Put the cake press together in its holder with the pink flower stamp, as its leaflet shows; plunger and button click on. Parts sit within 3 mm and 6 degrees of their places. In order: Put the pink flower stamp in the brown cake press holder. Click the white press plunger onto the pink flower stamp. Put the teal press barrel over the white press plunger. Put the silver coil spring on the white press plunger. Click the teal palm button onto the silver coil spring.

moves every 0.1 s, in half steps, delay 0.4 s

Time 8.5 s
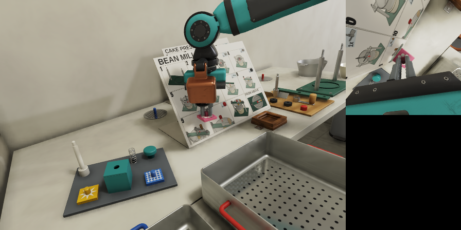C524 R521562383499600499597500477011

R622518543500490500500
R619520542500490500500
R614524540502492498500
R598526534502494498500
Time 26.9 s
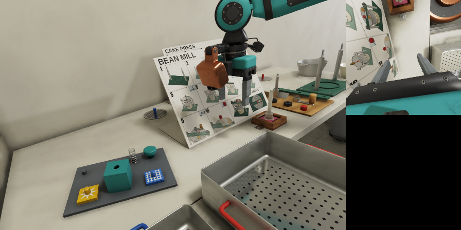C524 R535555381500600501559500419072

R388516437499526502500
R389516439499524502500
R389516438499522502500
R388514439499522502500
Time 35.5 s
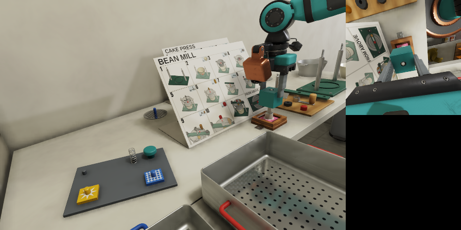C524 R575560402500600500555500417052

R503510499
R503510499
R501510498
R501510498
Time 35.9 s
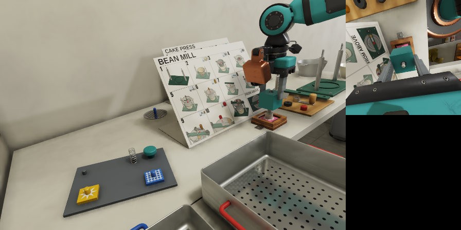C524 R575562402500600500555500417052

R501510498
R502510501
R503512499
R503512499
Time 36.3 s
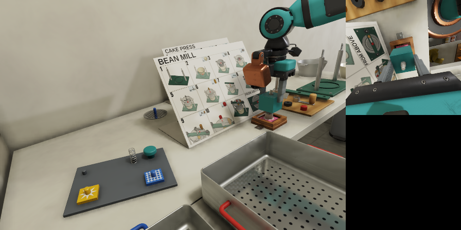C524 R575564402500600500555500417052

R503510499
R501510498
R501510498
R501510498
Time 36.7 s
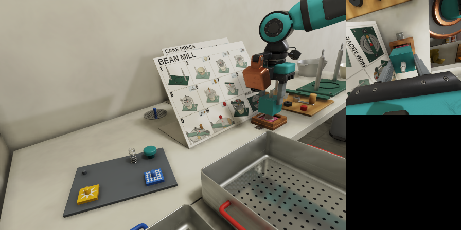C524 R575567402500600500555500417052

R502510501
R502510501
R503510499
R503510499
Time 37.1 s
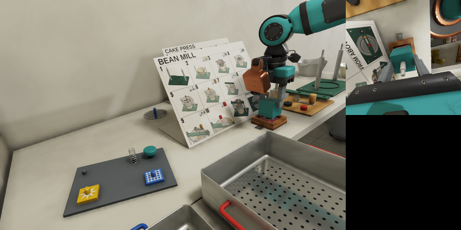C524 R575569402500600500555500417052

R501510498
R501510498
R501510498
R503508499
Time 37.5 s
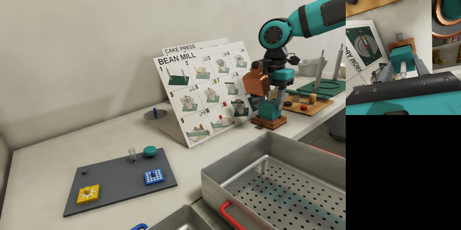C524 R575571402500600500555500417052

hold
hold
R501498498500500500500
hold
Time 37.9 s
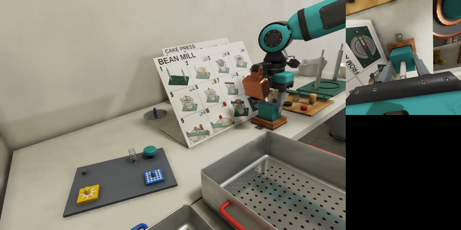C524 R575573402500600500555500417052

hold
hold
R502498501500500500511
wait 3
R503490499
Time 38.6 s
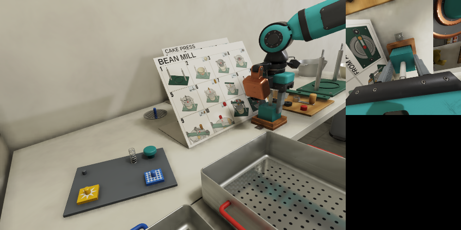C524 R575574402500600500555500417052

R503478499
R503454499
R501434498
R501418498
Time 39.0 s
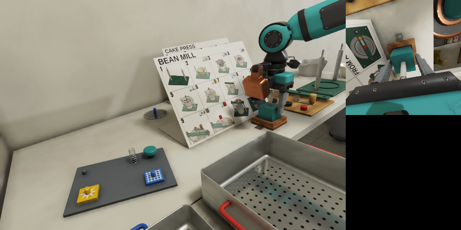C524 R575574402500600500555500417063

R498414499
R491428496
R475448491
R447470479
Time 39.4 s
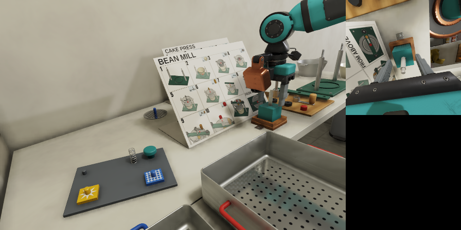C524 R575565402500600500555501417063

R417484469498498499473
R397494460
R386498458
R385500456
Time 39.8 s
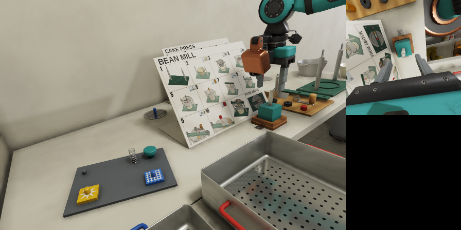C524 R572553401500600500555501417063

R383502455
R383504455
R382504454
R382506454
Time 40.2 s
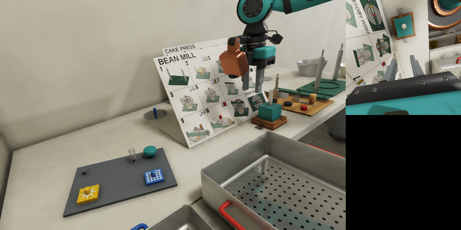C524 R553552395501600500556500417036

R382506454
R382508456
R382510456
R382512456
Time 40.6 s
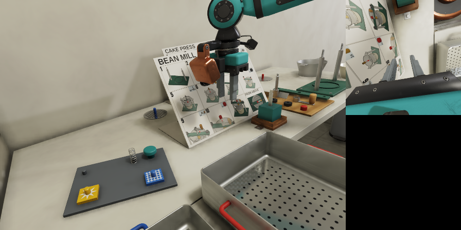C524 R532553387501600500556500417036

R382512454
R383512455
R383514455
R383516455
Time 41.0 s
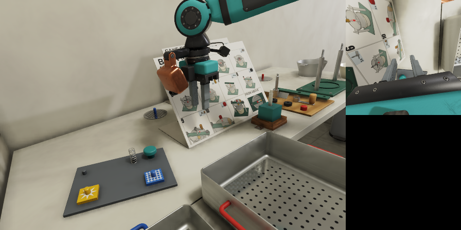C524 R511555379501600500556500417036

R385520456
R388524458
R396528461
R413532465
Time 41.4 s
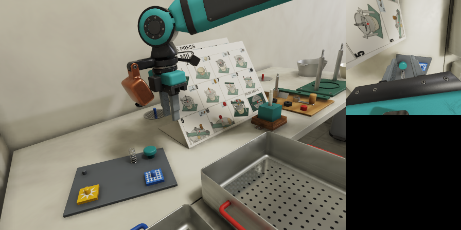C524 R492557372501600500556500417036

R434532472
R462530484
R486524493
R498518499
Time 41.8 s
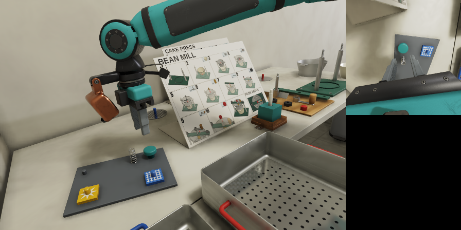C524 R469563363501600500556499417036

R503510499
R501504498
R501500498
hold
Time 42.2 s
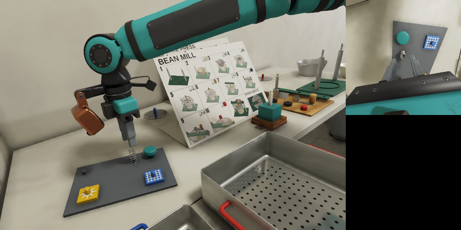C524 R462568361500600500556500417036

hold
hold
R503508499
R502518501
R500532500
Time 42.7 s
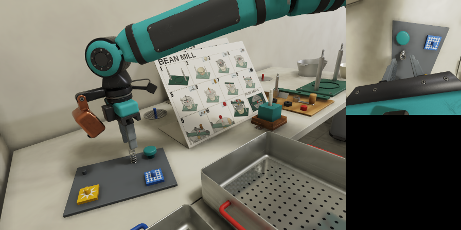C524 R462569361500600500556500417036

R500538500
R501534498
R503522499
R503512499
R503506499
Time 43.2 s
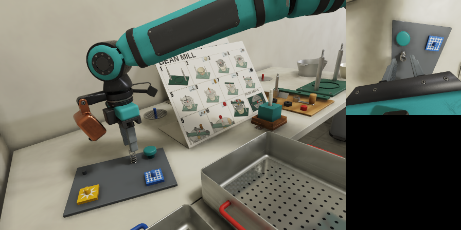C524 R462573361500600500556500417036

hold
hold
R501498498502500501477
hold
